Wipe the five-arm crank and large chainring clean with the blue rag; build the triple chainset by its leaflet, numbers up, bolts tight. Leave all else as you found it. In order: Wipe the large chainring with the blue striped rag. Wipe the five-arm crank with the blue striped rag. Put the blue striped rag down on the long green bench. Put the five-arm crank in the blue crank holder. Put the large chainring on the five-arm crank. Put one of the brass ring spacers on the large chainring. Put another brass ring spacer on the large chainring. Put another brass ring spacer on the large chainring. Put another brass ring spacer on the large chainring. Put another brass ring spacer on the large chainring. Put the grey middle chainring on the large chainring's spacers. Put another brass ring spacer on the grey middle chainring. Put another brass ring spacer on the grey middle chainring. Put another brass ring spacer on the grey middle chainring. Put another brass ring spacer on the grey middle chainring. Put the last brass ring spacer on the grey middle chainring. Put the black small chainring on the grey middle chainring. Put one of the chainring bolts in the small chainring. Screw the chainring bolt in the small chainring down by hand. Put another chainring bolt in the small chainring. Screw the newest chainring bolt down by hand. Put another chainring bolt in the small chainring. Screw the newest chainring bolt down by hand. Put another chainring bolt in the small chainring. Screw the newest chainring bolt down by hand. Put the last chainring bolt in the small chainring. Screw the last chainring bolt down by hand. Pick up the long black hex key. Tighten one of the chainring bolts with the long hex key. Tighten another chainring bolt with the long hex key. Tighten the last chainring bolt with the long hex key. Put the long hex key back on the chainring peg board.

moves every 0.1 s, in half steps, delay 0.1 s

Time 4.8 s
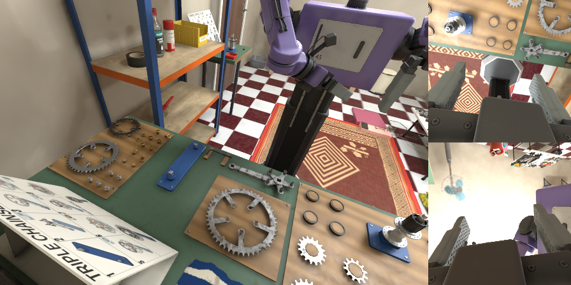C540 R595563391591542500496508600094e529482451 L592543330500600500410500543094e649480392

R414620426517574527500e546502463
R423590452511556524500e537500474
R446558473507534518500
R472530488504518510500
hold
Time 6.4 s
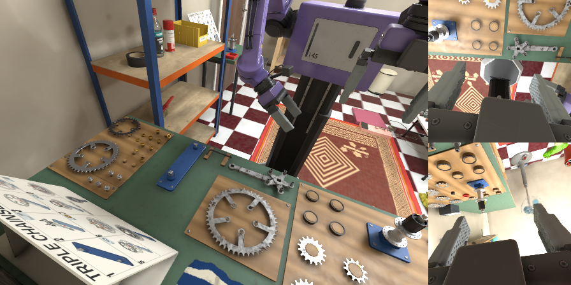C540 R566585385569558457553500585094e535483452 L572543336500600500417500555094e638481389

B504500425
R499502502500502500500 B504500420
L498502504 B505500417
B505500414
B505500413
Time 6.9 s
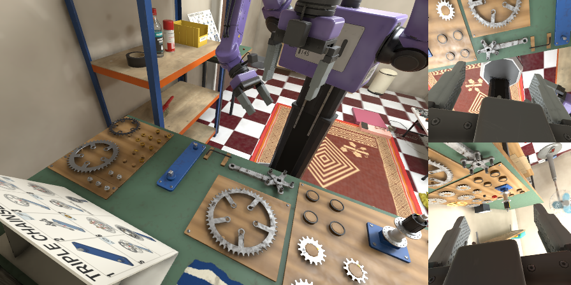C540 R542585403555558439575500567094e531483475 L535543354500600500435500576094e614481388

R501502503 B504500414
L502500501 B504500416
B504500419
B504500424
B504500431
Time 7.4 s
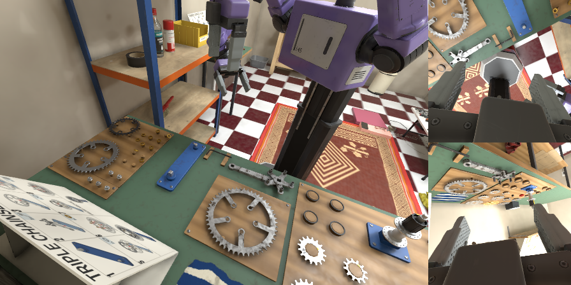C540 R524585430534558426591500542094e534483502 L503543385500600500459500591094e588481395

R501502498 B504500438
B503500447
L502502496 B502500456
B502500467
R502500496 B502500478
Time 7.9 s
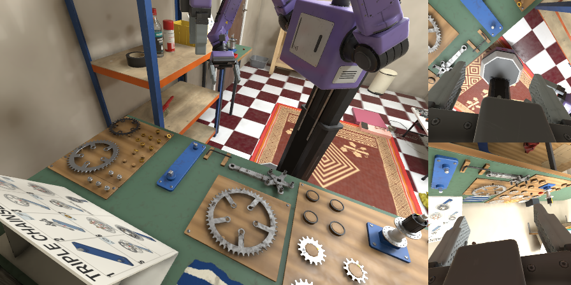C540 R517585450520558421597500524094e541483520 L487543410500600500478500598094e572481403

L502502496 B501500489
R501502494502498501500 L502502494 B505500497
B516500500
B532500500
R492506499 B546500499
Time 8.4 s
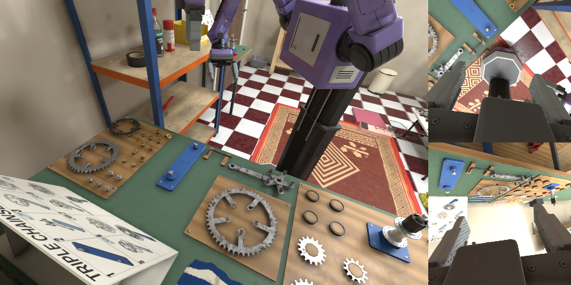C540 R513584451517559421598501522094e540483522 L483542412499600500481500598094e566480405

B556500499
B562500499
B563500499
B560500499
B551500499
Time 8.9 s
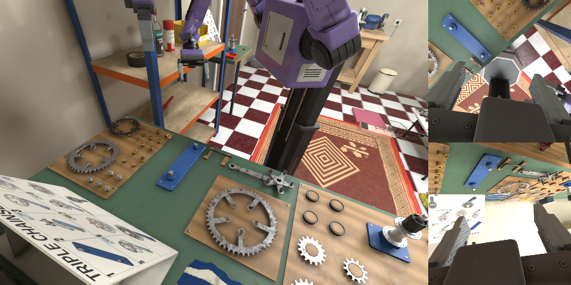C540 R481586448518558420598499522094e514482517 L450544409501600499481501598094e540480399

R523492482501500503500 B539500500
B524500499
B511500501
L510500507 B503500507
B501500517
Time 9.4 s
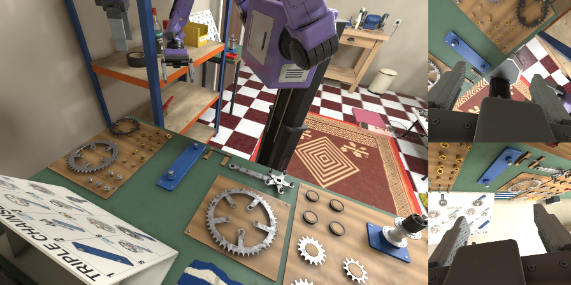C540 R469585443518559421598499522094e498482513 L438543404500600500481500598094e525478394

B502500529
R503502488 L506506485 B504500540
L505506483 B505500550
B506500559
L506502496 B507500566
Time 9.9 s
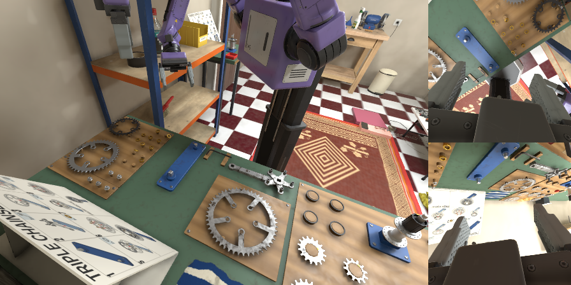C540 R470585429527558424594500534094e492482504 L445543387500600500469500595094e531478389

R504500500 B508500572
L508502497 B508500577
B508501582
B509501586
B509501587
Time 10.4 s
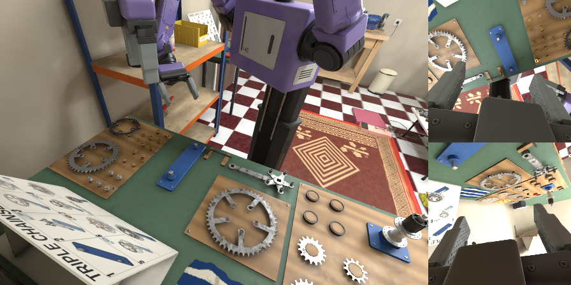C540 R479585402547558433582500557094e480482479 L466543354500600500445500583094e548478378

R507500499 L509502499 B509501585
B509501584
B509501581
B508501577
B507501570
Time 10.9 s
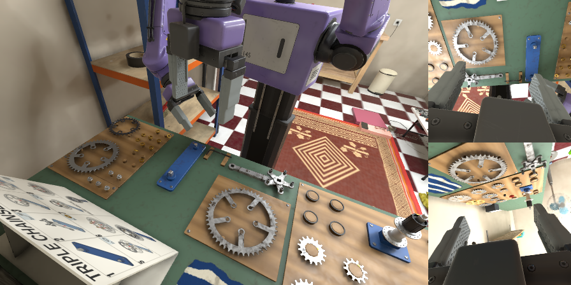C540 R497585374564558450562500579094e475482448 L498543324500600500423500564094e570478372

B507501563
R500498500 L502500501 B506501555
B505501546
B504501536
L497504497 B503500526
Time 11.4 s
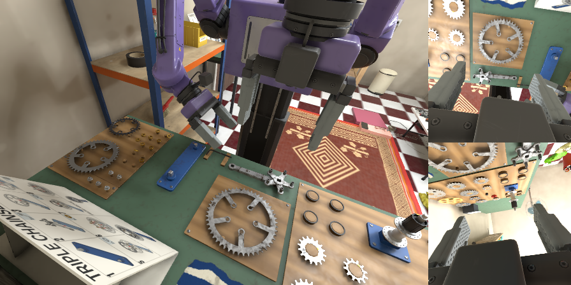C540 R513585359573558464545500589094e477482425 L524543311500600500412500547094e585480369

R503500503 B501500515
L503496508
hold
R498502499
hold
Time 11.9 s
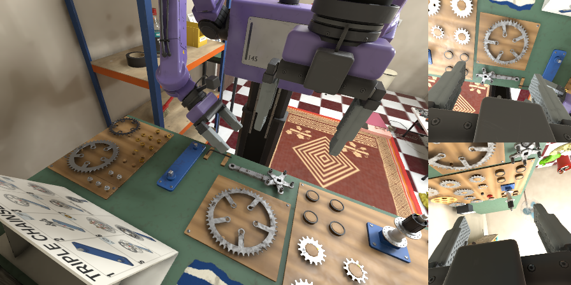C540 R516585357574558466541500591094e478482420 L529542310500600500410500544094e588480370

hold
hold
hold
hold
hold
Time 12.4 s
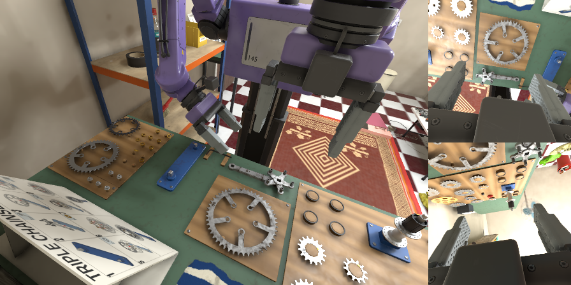C540 R516585357574558466542500591094e478483420 L529543309500600500410500544094e588480370

hold
hold
hold
R493526480 L496544490492500503460
R481550457 L484590476486500507460
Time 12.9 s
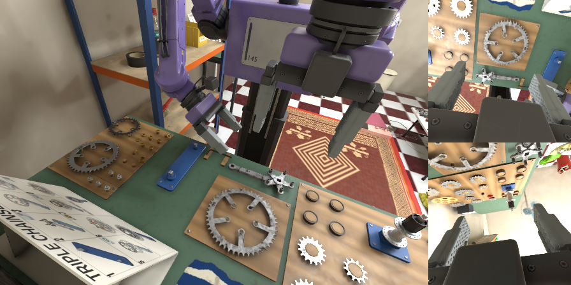C540 R516585357574558466542500591094e478483420 L529543309500600500410500544094e588480370

R470578433500502500500 L474634463478500510464
R463588419 L469650454475500513500
R466586422e477588447 L469656454472498514500
R471572435499502502500 L471654455472498514500
R484544461 L470652457470500513500
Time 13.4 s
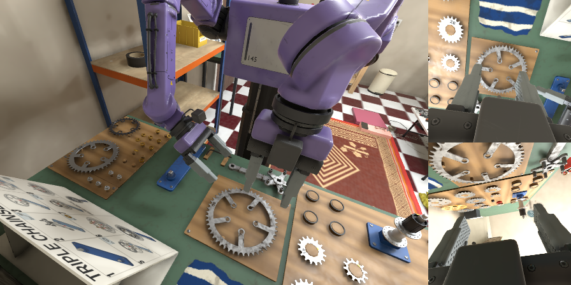C540 R509601343574558466542499591094e475497409 L523571301493598484410500543050e583485367

L470652457470500513500
R498506495 L470654457470500513500
L469652456472500514500
R501502498 L468648452472500514500
L469640450472500514500
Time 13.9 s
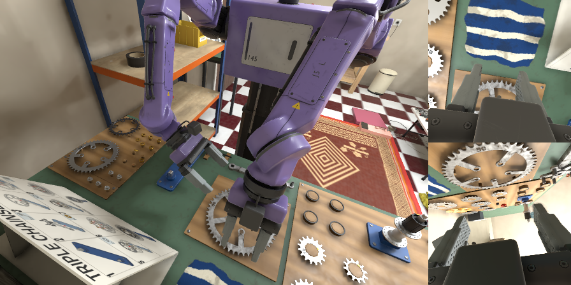C540 R508604340573558465543500591094e475503405 L516603292484592465409501542050e572500362

L471620451475500513500
L476594455480500511500
L485556470
L493526486
hold
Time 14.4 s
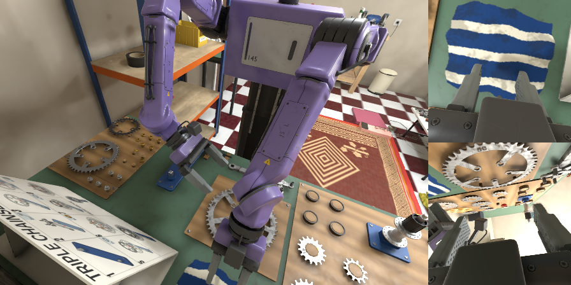C540 R508604339573558465543500590094e475503405 L511624282478585453409500542050e564523359

L500502500497500501500
L503502499
hold
hold
hold
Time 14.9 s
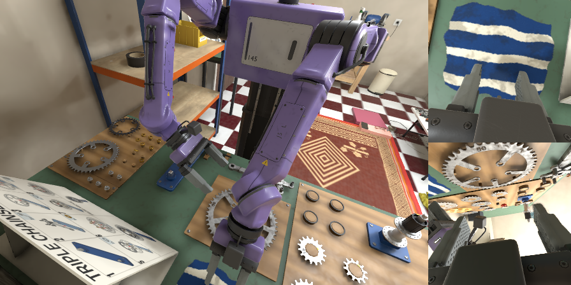C540 R508604340573558465543500590094e475503405 L510624282478585452409500542050e564524359

hold
R503502499 L504502500
R503502497 L507502499
hold
hold
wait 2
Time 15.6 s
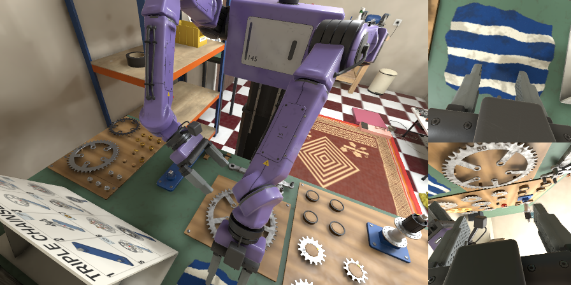C540 R508604339573558465543500590094e475503405 L511624282478585452409500542050e564524359

R504536495500500500460
R505570489500500500460 L501506498
R507598483500500500460 L495526487
R504598480500500500460e488588477 L488548473
R504586484500500500465 L485556468
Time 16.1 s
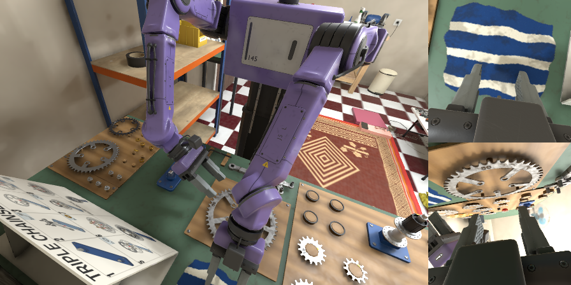C540 R509615338574558466542500591039e474511402 L510626281478585452409500542050e564525359

R504572491 L486552472
R504554495 L492538479
R503540499 L495528485
R501530498 L499516493
R501524498 L502510496
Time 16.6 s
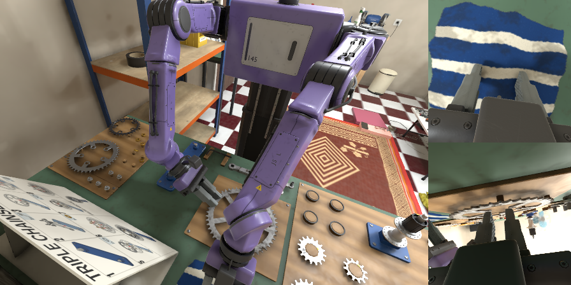C540 R509628336574558466542500591018e474525399 L507635276478585452409500542050e566544357

hold
hold
hold
L504508500502500501490
L503508499502500501490
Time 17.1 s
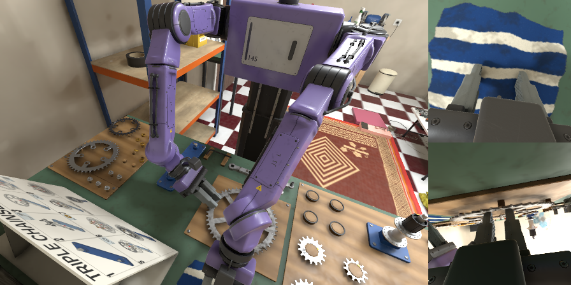C540 R509629336574557465542500591018e474527399 L507635276478584451409500542050e567546357

L504508500503500499490
L504508500501500498490
L504508500500500500490
L503508499500500500490
L503508499502500501490
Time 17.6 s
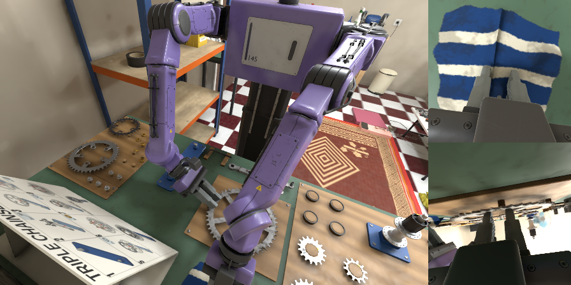C540 R509629336574557465542500591018e474527399 L507635276478584451409500542021e567545357

L504508500503500499490
L504508500502500501491
L504508500500500500494
hold
hold
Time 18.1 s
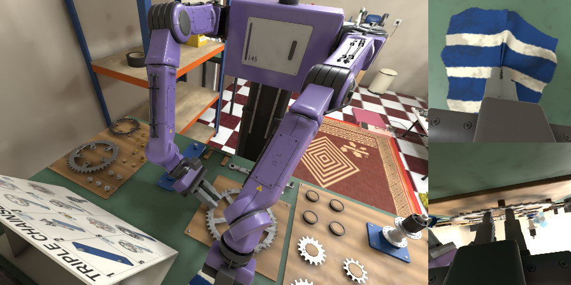C540 R509629336574557465542500591018e474527399 L507635276477584451409500542003e567545357

hold
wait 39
L504486500
L504458500
L504420500503500499500
L507394505506500496500
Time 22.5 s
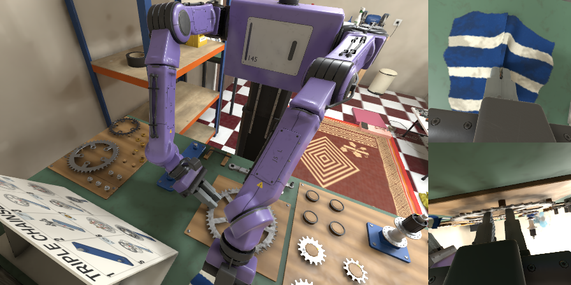C540 R509629336574557465542500591018e474527399 L507631276477584451409500542003e566542357

L520376524517500492500
L535374550527500488500
L553394585534500486500
L564426616538500483500
L562474640538500483500
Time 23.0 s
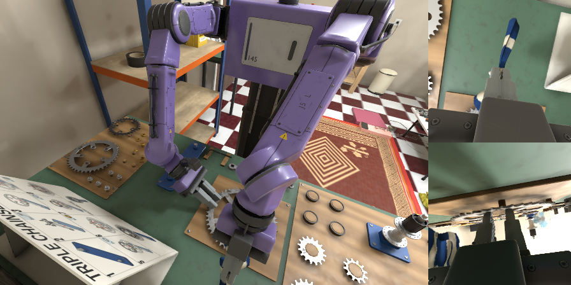C540 R509629336574557465542500591018e474527399 L513606286483592464409500542003e568514358

L556518650538500482500e503434538
L541560650538500482500e497476518
L526586637538500483500e485512505
L508600608533500484500e477550488
L494604576530500487500e471576481
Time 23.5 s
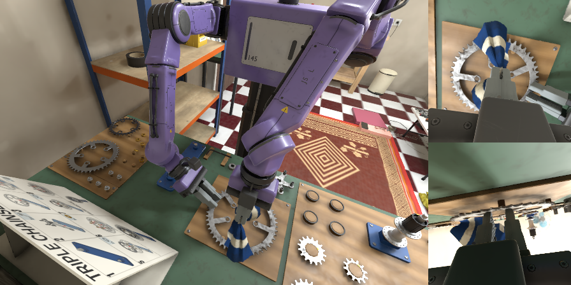C540 R509629336574557465542500591018e474527399 L522612316495599489409500542003e572499363

L486590544519500491500e470578483
L485574526
L489556515
L491542511502500501500
L496526505
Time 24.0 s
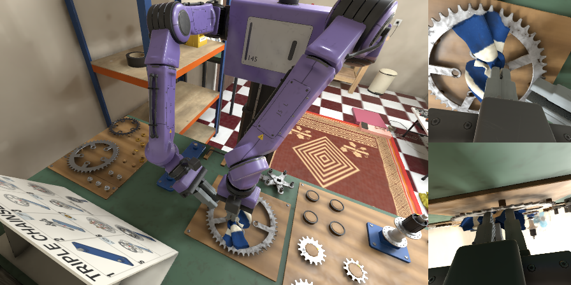C540 R509629336574557465542500591018e474527399 L519629325500600500409500542003e568513359

hold
hold
hold
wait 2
L489506495
L473506493
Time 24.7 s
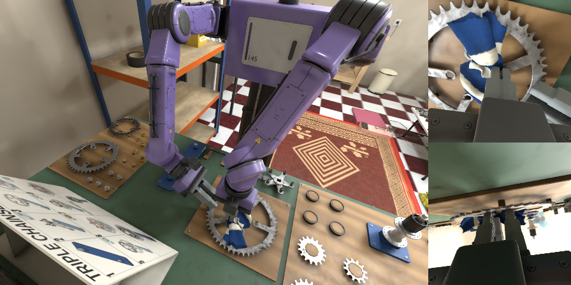C540 R509629336574557465542500591018e474527399 L519631326500600500409500542003e567515358

L456506490
L448504489
L446506488
L449506487
L475506492
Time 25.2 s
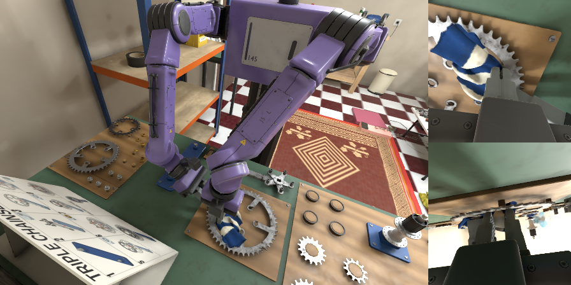C540 R509629336574557465542500591018e474527399 L509631324500600500409500542003e564521359

L510504498
L539504506
L553506507
L557506509
L558506507
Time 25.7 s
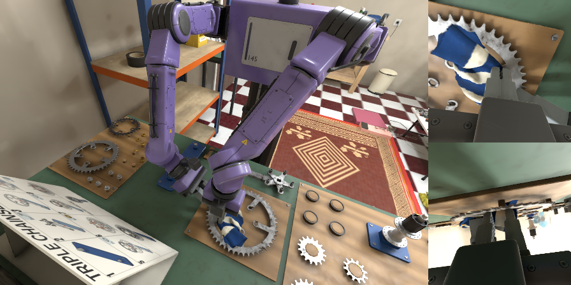C540 R509629336574557465542500591018e474527399 L512631325500600500409500542003e564521359

L532506503
L497506497
L465506491
L450506490
L446506488
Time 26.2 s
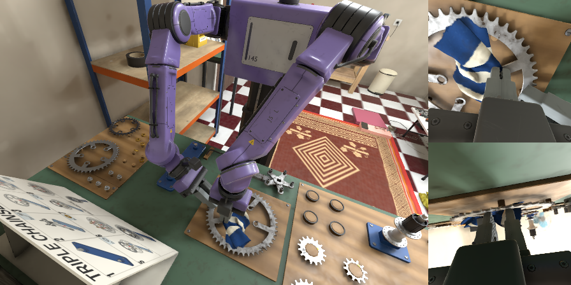C540 R509629336574557465542500591018e474527399 L514631325500600500409500542003e566518359

L446506488
L464506476
L489506459
L515506445
L528506440
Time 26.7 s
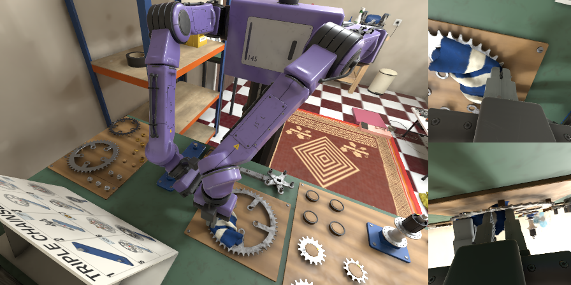C540 R509629336574557465542500591018e474527399 L506631320500600500409500542003e563527360

L523506462
L506506496
L490506524
L481506535
L491506516
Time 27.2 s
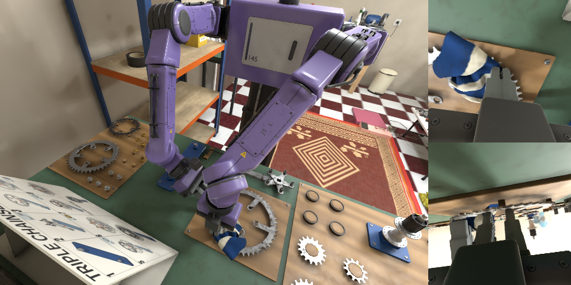C540 R509629336574557465542500591018e474527399 L508632317500600500409500542003e565529358

L509506484
L527506457
L538506447
L543506451
L547506457
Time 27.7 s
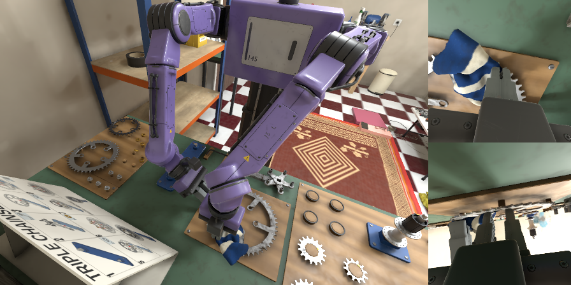C540 R509629336574557465542500591018e474527399 L510632313500600500409500542003e565531357

L550506465
L553506468
L555506473
L557506479
L546506498
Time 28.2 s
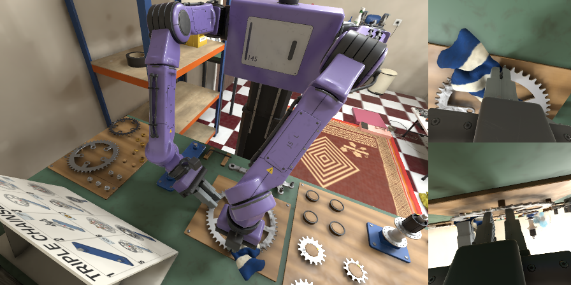C540 R509629336574557465542500591018e474527399 L520632306500600500409500542003e571529353

L532506522
L518508545
L510506554
L509506556
L508506553
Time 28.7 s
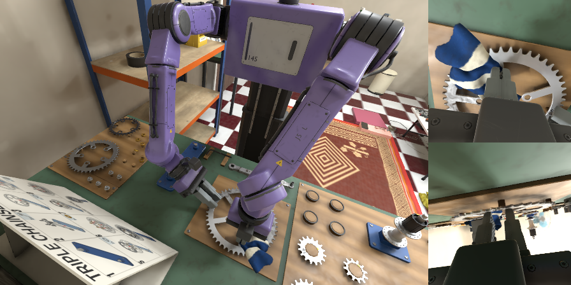C540 R509629336574557465542500591018e474527399 L525631312500600500409500542003e573521353

L506506527
L501506492
L502506486
L504506506
L502506510
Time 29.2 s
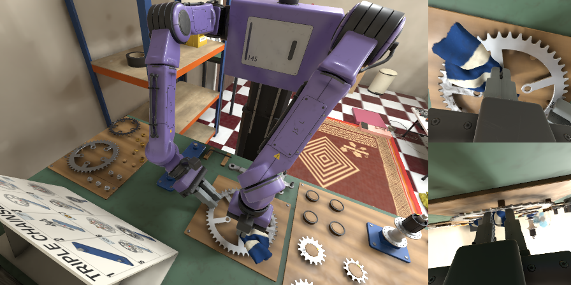C540 R509629336574557465542500591018e474527399 L526632316500600500409500542003e572517354

L500506489
L497506462
L495506446
L495506441
L495506441
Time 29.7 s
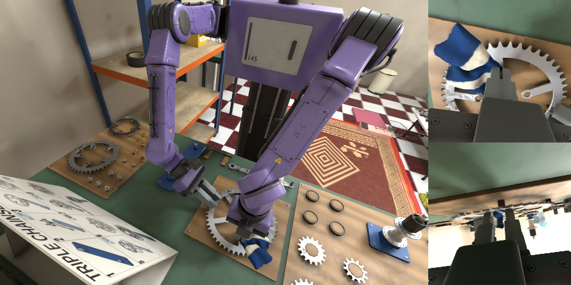C540 R509629336574557465542500591018e474527399 L525632312500600500409500542003e572520353

L511506455
L531506472
L552506490
L562506502
L563506511
